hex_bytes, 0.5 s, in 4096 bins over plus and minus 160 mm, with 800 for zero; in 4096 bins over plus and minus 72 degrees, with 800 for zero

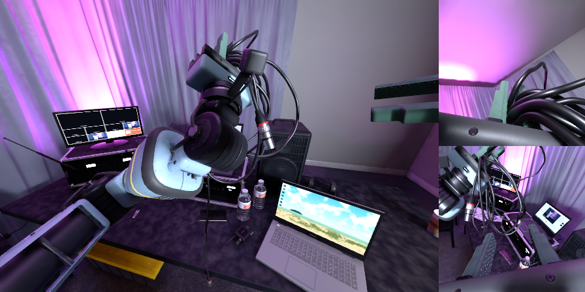R 240 30 234, -69 22 69, 56 -44 70, 49. L 14 -62 355, 9 -70 70, 76 50 40, 12. Head 14 23. Camera 700, 0 39 92, 100 0 0

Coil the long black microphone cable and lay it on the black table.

CE392697581D7693908DD7FF7FF800800800800FFF800800
